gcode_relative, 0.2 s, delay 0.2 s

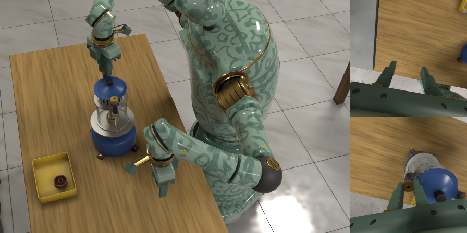R 488 -14 292, 0 0 -100, -50 86 0, 22. L 428 442 270, 0 -1 -100, 2 -100 1, 55. Base. Camera 636 1118 1361, -22 -62 -75, -96 28 5

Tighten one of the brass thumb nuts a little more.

T1 G91 G1 X0.1 Y-0.4 Z-0.3 A0.0 B0.0 C0.0 S41.5
